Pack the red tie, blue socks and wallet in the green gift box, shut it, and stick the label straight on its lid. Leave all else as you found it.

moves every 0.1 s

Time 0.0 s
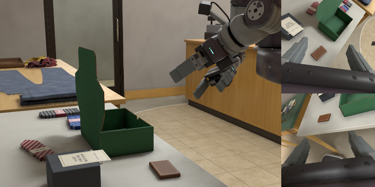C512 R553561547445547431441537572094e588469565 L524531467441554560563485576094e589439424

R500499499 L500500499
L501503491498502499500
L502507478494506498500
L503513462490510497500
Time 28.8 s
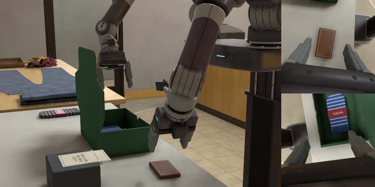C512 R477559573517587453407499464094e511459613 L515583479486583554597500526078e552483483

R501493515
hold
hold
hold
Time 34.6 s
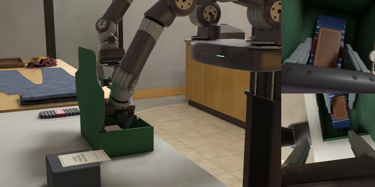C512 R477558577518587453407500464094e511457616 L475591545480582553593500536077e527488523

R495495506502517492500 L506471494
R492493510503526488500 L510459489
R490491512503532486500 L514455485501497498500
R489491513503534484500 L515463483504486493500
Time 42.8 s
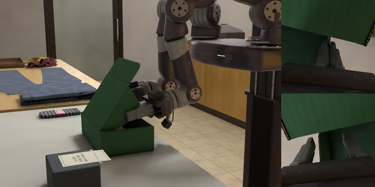C512 R467572568405520475524493403067e528493589 L487572518412520456546508412006e530493544

hold
hold
R506497503500498500500
R519494508501496501500 L501500500499501501500
R527486513506492501500 L502500500498502500500
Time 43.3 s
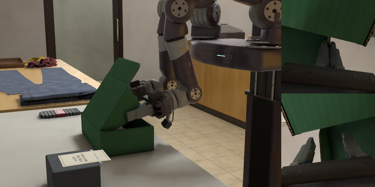C512 R470571570406520473526493404067e529492589 L487572518412519457545508411006e530494544

R523475514513484499500 L502500499497504499500
R515466515518478497500 L502500498496506499500
R509460515521475497500 L502500497495507498500
R505456512522473497500 L502499497495507498500
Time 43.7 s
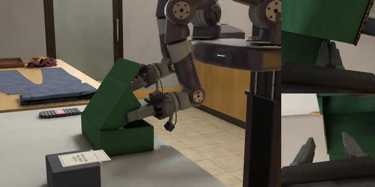C512 R477558576416531455551513415067e527472602 L487573517409518463539502408006e530495539

R502454506523472497500 L503499497496507498500
R499453501523472498500 L503499497497505499500
R496454495523472498500
R493455490523472497500
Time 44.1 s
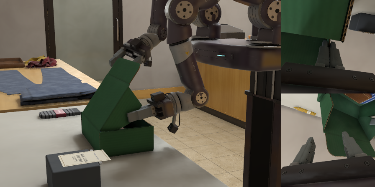C512 R477540577439552440579534449067e532445618 L488573516407519468532497405006e530495534

R490455487523472497500
R489458484523473498500
R490467481522475498500
R492477475520477498500
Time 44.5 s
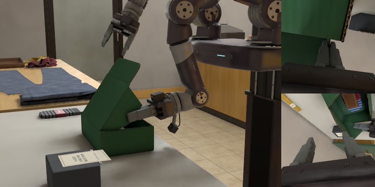C512 R474524570464573442592540494067e535428618 L488573516407519468532497405006e530495534

R494487463517481499500
R497497450513485500500
R501509442510488500500
R505517443508490499500
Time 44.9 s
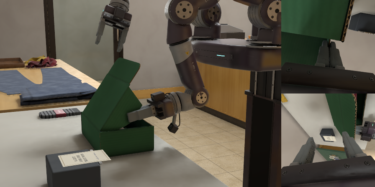C512 R472523552478585453590536523067e529429606 L488573516407519468532497405006e530495534

R509520456506492499500
R513518473504494499500
R518516491502497499500
R522517503501499498500
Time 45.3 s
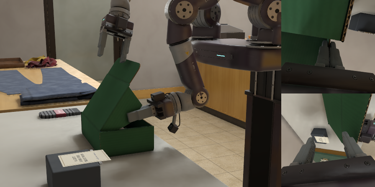C512 R476531539484589458588532534067e526434596 L488573516407519468532497405006e530495534

R520519508500500498500
R516523507501500497500
R511527505502500496500
R506530503502500496500
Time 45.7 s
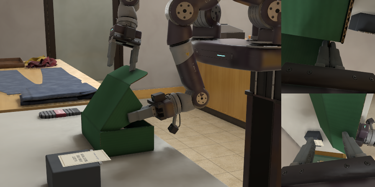C512 R483540541487590459590528534067e525437595 L488573516407518468532497405006e530495534

R499530501502500496500
R494528499501500497500
R489525497501500497500
R487521496501500497500
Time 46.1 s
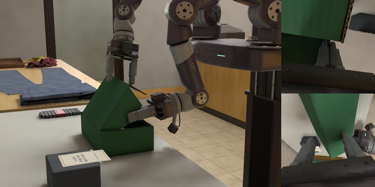C512 R481551540493592460591522534067e519444591 L488573516407518468532497405006e530495534

R491513498
hold
R499500500500500501500
hold
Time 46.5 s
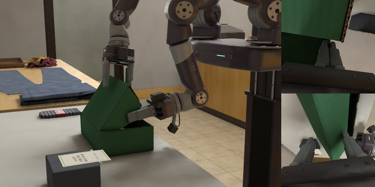C512 R479554540495592461592519535067e516448589 L488573516407519468532497405006e530495534

hold
R496500497496500509460
R492501496493500517460
R491502498494500519460
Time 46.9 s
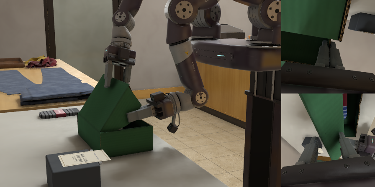C512 R478554538485589457589531534038e518448590 L487572516407519467533497406007e530494534

R494501501496500513482
R498501502
hold
L501500500500501500500
hold
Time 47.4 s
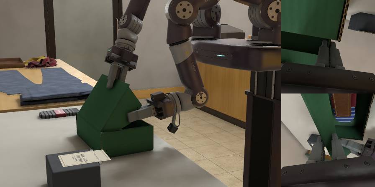C512 R476554538476585453585542533021e522450592 L488573516407518467533497406007e530495534

hold
L500499501500500500500
hold
hold
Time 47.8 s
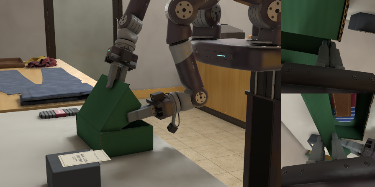C512 R476554538475585454585542532021e522450592 L487573516408519467533497406007e530495535

L501499500
L501499500500501500523
hold
hold
hold
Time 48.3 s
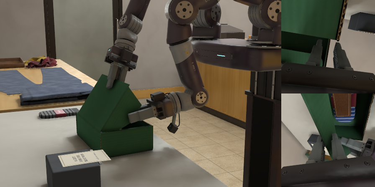C512 R476554538475585454585542532021e522450592 L488572516407519467533497406030e530495534

hold
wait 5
L502499501
R503502501499500502500 L509498504
R506505503498500505500 L519496507500501500500
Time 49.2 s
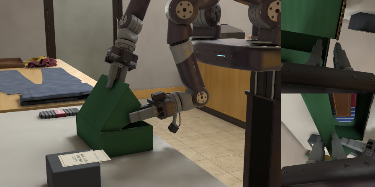C512 R476555538474585453584543532021e522451592 L489572516407519468532497405030e530495534

R511509504496500509500 L529494511
R515513505495500513500 L535493512
R518518506493500518500 L534493507500502501500
R518522507491500522500e523526514 L530494498500505501500e512505476
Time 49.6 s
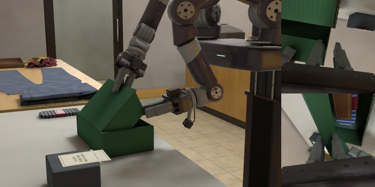C512 R481559540462576448576558529022e536464601 L502570521407519470530497405030e532495537

R515526509491501526500e508516500 L523497488500507500500e519502454
R509529513492503530500e503516491 L516499483500508500500e525500444
R506524512495503524500 L509498487500507501500
R506516504495500515500 L504498495
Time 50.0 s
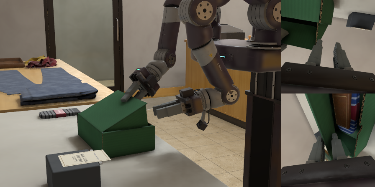C512 R486569542439553441553582521022e538475597 L509569515404519479521497402030e540495519

R503509503496500508500
R502503502
R501500501499500501500
hold
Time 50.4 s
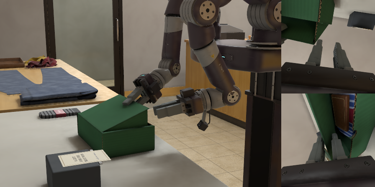C512 R487571543436547439546587518022e538479595 L509569515404519480520497402030e541495517

hold
hold
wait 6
R505504504503496492527 L496502489511500501500
R509507507506493483500 L490506477522500502500
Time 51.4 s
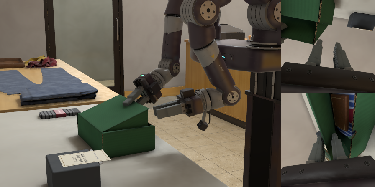C512 R487572543439550439549585520022e537478595 L508569514404519481520502402030e542495514

R510507507510494474500 L486508466530500502500
R508502504513497469500 L486508462533500502500
R506500504515500470500 L488507465530500501500
R504499504514501473500 L489506470525500501500
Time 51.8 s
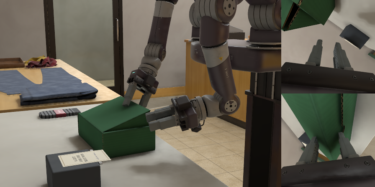C512 R490574545468578446576556535049e531467596 L502573499403523490520544412030e549493496

R503499504512500476500 L490505474522500501500
R502501503511500478500 L491504477521500501500
R502503502510500479500 L491504478520500501500
R502504501509500480500 L491504478520500501500
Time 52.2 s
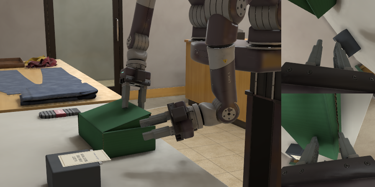C512 R491573545495591459588523541049e515458587 L498575489403523497518569430030e553494488

R503505502509500480500 L490504476522500502500
R503508503510500480500 L488504469527500502500
R503511504509500481500 L486506463532500502500
R502512504507500487500 L484507459535500502500
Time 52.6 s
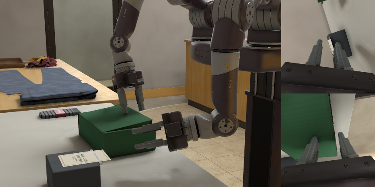C512 R492576546521594471590493542049e508463584 L492578476402519506516591461030e556499481

R501510503504500493500 L485507462534499502500
R501507502 L487505467529499502500
R501504502 L491502476522499501500
R501502502 L495500488511499501500
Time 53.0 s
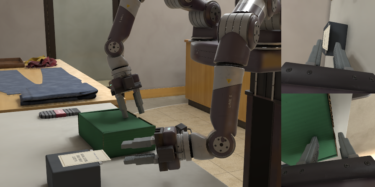C512 R492579546526593475590486542048e506467583 L486581462402513514514599502030e559510477

hold
hold
L500499501500500500500
L500499501
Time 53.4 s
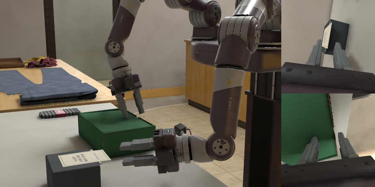C512 R492579546526593474590486542048e506467583 L486581461402512514513599505030e559511476

hold
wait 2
L500498502
hold
hold
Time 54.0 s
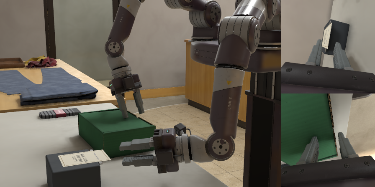C512 R492579546526593474590486542048e506467583 L486581461402512514513599505030e558511476

R497488502 L492501505
R491475504499500500500 L484503509
R474475509494501501500 L481503509
R458484515490501502500 L482502506
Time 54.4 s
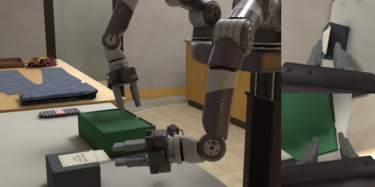C512 R487572548525592472590488542049e505463587 L480582463402512514513599505030e555513479

R450491519488501502500 L481501504
R451494519489501502500 L483501504
R459495515491501503500 L490500502500499500500
R471496511493501502500
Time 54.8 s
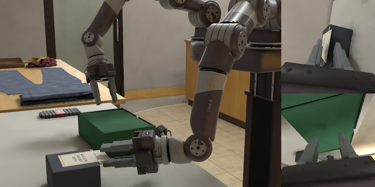C512 R467569555522588458591497542049e497467598 L473583464402512514513599505030e552515482

R485498507
R495499503498500501500 L501498500
hold
hold
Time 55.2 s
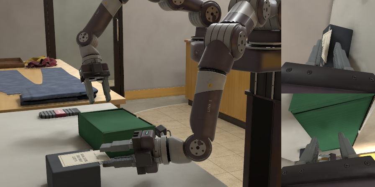C512 R463569556521586454591500542049e495469601 L473583464402512513513599505030e552515482

R501499501 L501499501
hold
L502499501
hold
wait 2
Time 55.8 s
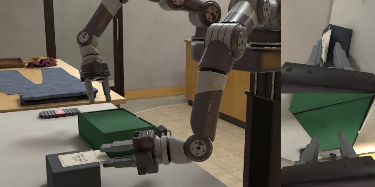C512 R463569556521586454591500542049e495469601 L474583464402512513513599505030e552515482

L501499501500500500470
L502496502
L504485503
L506475505
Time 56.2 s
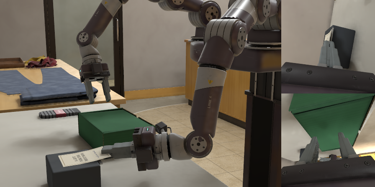C512 R463569556521586454591500542049e495469601 L474579465402512513513599505000e552512481

L510465510
R502498502 L510460517
L509464534
L509470550500500500500
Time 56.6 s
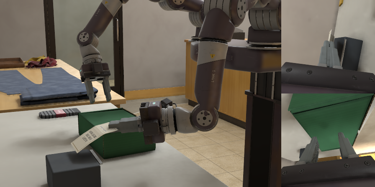C512 R464569556521586454591500542049e495469601 L479565474402513512513599506000e551495482

L509473559500499500500
L509476561
L509480563500500501500
L508485564500499501500
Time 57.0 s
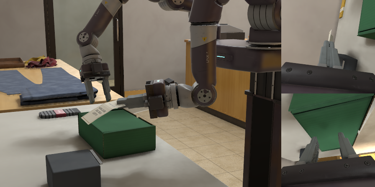C512 R463569557521586454591500542049e495469601 L482556499401513510514599506000e545482494

L506493564
L504502565500499501500
L502511565
L501518563500499500500
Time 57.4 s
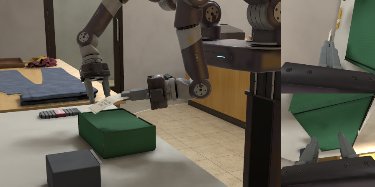C512 R463569557521586454591500542049e495469601 L484559525401513508513599506000e535482514

L501522560500499500500
L500522555
L501518544500499500500
L501512530500499500500
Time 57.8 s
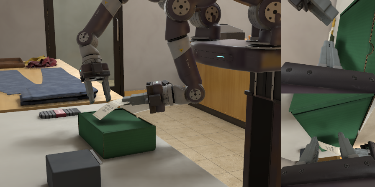C512 R463569557521586454591500542049e495469601 L483567546401513506513599506000e530492540

L501506515
L501502505
hold
hold
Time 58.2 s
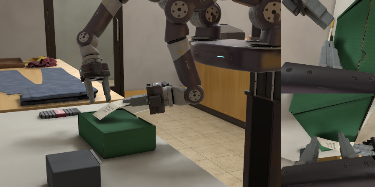C512 R463569557521586454591500542049e495469601 L483568548401513506513599506000e530494545

hold
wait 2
L500499499
hold
hold
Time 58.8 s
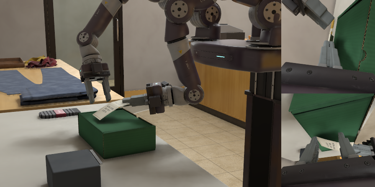C512 R463569557521586454591500542049e495469601 L483568548401513506513599506000e530494545

hold
R504502488500500500460 L504505500
R507506476501500500460 L506512500
R510510463501500500469 L506515500
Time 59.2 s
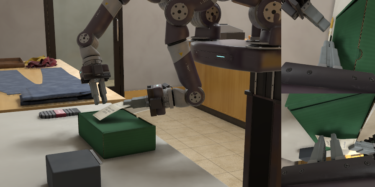C512 R464570552522587455591499542006e496471598 L484571548401513506513599506000e530497545

R510511458 L506515500500499501500
R510511461 L507514500
R508510470499500501500 L507513500
R505510482 L504508500
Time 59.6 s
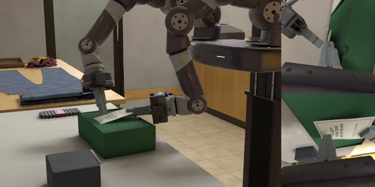C512 R468575536522587455591499542000e498478588 L486577548401512505512599506000e530504546

R503510492
R502511497
R501510499
R501507500
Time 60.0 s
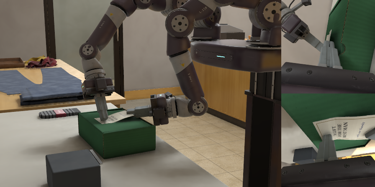C512 R468578534521587455591500542000e498481587 L486578548401512505512599506000e530504546

hold
hold
L501499501500500500513
L501496500
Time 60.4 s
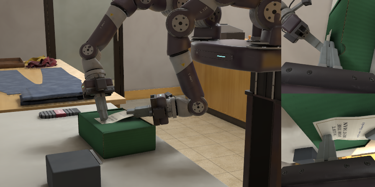C512 R468579534521586454591500542000e498482587 L486578548401512505512599506007e530504546

L503492499
L515492499
R502505501 L527493496
R506499503 L535490486500500501500
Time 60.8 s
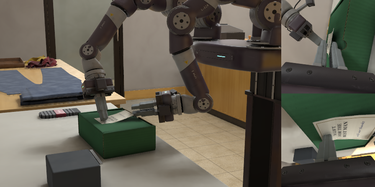C512 R468579534521586454591500542000e498482587 L492575547401512505513599506013e531503546

R513493506501500500500 L537485475
R522493510 L535480466500501501500
R527497512 L532478461
R520504509e504491500 L529477458501502501500e560471426
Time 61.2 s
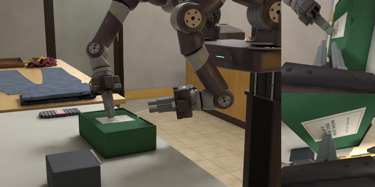C512 R475577537521587455591500542000e500474587 L506568534401513506513599506013e536500523

R509509504 L528477458
R502507502 L528477460499502501500
L526479461
L520483468500502501500
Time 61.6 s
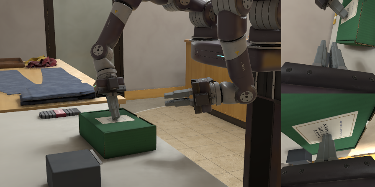C512 R478579538521587454591500542000e500475587 L517559517401512507512599506013e562488497

R501503502 L515488478
R505497504 L507493489
R511491507 L502497497
R519491510 L501498501499500500500
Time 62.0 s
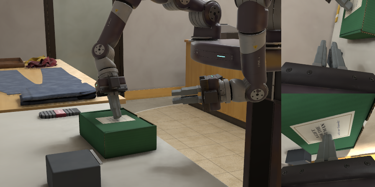C512 R479578539521587455591500542000e501472587 L521557510401511509512599506013e571484491

R525498513
R519506510
R508510504
R501509501 L499500501
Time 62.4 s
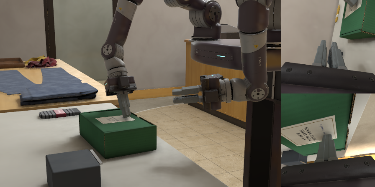C512 R486579542521587455591500542000e502470587 L521556511401511508512599505013e571484491

hold
hold
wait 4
L499499501
hold
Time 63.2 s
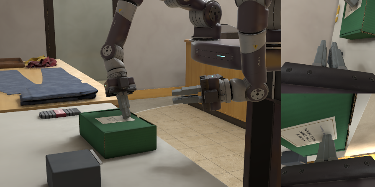C512 R486579542521586454591500542000e502470587 L521556511401511508512599505013e570484491

hold
hold
R501489501500500500540 L500499502500500500537
R500475503500500500540
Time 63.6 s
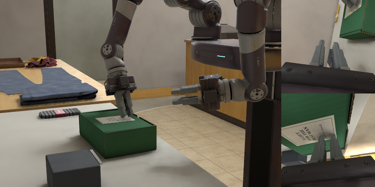C512 R486577542521586454591500542030e502469588 L520556511401512508512599506036e570484491

R496465513500500500535
R494464525 L502499501
R493465534
R491467537500500500500
